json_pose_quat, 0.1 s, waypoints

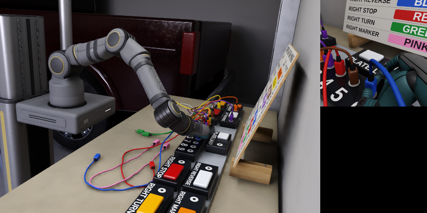R 596 23 42, -16 67 -72, 96 28 4, 4, tips 18 27 90, 15 49 91, 5 38 53. Base. Camera 777 -897 432, -33 90 -29, 93 36 6
{"arm": {"position": [0.596, 0.023, 0.042], "rotation": [0.285, -0.552, -0.747, -0.239], "gripper": 0.004, "thumb": [0.018, 0.027, 0.090], "index": [0.015, 0.049, 0.091], "middle": [0.005, 0.038, 0.053]}, "base": [0.000, 0.000, 0.000]}

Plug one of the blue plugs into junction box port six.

{"arm": {"position": [0.596, 0.023, 0.046], "rotation": [0.289, -0.552, -0.745, -0.237], "gripper": 0.010, "thumb": [0.018, 0.023, 0.090], "index": [0.015, 0.052, 0.091]}, "base": [0.000, 0.001, 0.000]}
